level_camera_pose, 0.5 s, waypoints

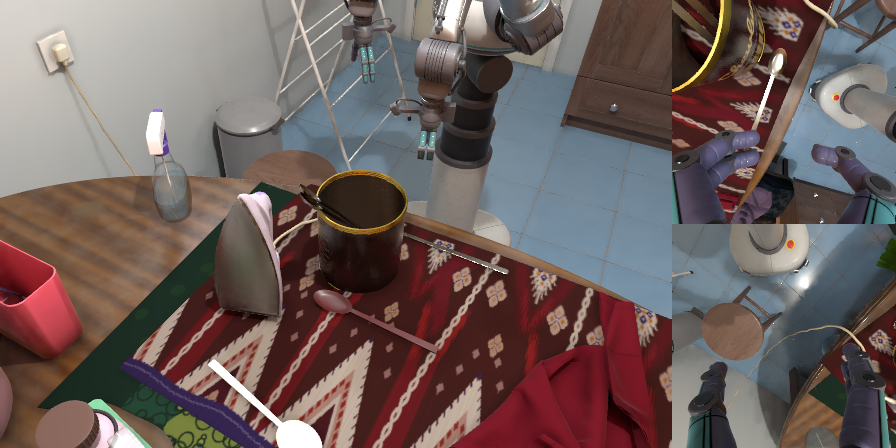R 52 543 1052, 0 100 0, 30 0 -96, 83, tips 0 -50 96, 8 49 97, -8 49 97. L 159 563 779, 0 100 0, 20 0 98, 34, tips 0 24 84, 8 -21 85, -8 -21 85. Camera 1456, 0 69 72, 100 0 0
R513636513500600500530500404083t500500500i500500500m500500500 L540641445500600500520500598034t500500500i500500500m500500500

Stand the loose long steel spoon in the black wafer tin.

L541659441500600500548500588023t500494500i500506500m500506500
